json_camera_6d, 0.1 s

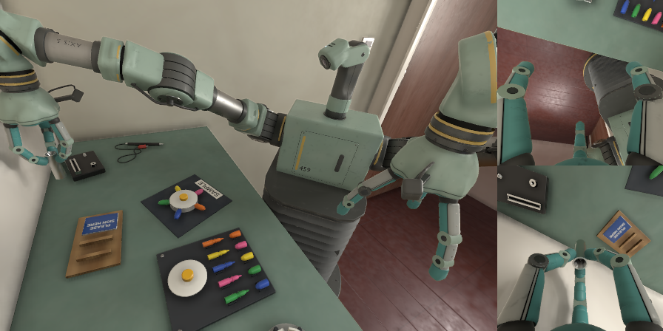R -435 -21 520, -9 82 56, 47 53 -70, 16, tips 0 -16 146, 14 8 146, -14 8 146. L 238 93 380, -9 82 57, -94 -26 22, 142, tips 0 82 147, 71 -41 147, -71 -41 147. Base. Camera 1324, 10 -82 -57
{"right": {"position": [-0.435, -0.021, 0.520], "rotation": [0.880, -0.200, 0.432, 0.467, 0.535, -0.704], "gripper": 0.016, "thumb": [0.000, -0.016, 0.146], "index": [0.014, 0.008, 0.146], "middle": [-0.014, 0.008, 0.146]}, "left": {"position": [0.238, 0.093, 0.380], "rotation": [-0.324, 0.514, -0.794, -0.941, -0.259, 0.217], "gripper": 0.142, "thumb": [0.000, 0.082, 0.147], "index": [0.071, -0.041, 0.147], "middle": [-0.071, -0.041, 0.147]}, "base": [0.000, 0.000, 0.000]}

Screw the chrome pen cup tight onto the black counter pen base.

{"right": {"position": [-0.468, -0.057, 0.569], "rotation": [0.961, -0.068, 0.267, 0.258, 0.566, -0.783], "gripper": 0.001, "thumb": [0.000, -0.005, 0.141], "index": [0.001, 0.001, 0.139], "middle": [0.000, 0.000, 0.138]}, "left": {"position": [0.238, 0.093, 0.380], "rotation": [-0.324, 0.514, -0.794, -0.941, -0.260, 0.216], "gripper": 0.142, "thumb": [0.000, 0.082, 0.147], "index": [0.071, -0.041, 0.147], "middle": [-0.071, -0.041, 0.147]}, "base": [0.000, 0.000, 0.000]}
